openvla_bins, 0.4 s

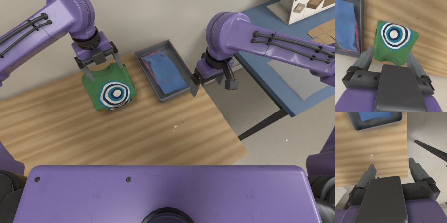R 131 -89 541, 0 40 91, 89 -42 19, 94. L -217 -146 555, 0 40 92, -84 49 -21, 94. Base. Head 0 66. Camera 658, 0 -41 -91

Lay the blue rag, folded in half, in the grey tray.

159 141 121 128 128 128 255 82 158 115 127 124 122 255 128 128 128 128 128
